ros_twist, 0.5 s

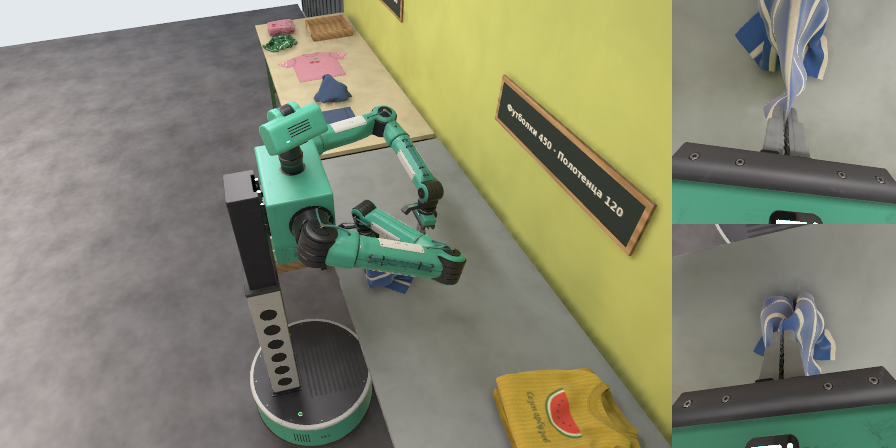R 292 -1 966, 4 -1 -100, 0 100 -1, 2. L 499 11 996, -15 0 -99, 0 100 0, 3. Base. Camera -40 -1236 2297, 13 73 -68, 97 -23 -6

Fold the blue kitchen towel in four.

right_twist: {linear: {x: -0.061, y: -0.006, z: -0.092}, angular: {x: 0.01, y: 0.08, z: 0.00}}
right_gripper: {position: 0.016}
left_twist: {linear: {x: -0.087, y: 0.007, z: -0.023}, angular: {x: 0.00, y: 0.09, z: 0.00}}
left_gripper: {position: 0.005}
cmd_vel: {linear: {x: 0.000, y: 0.000}, angular: {z: 0.000}}
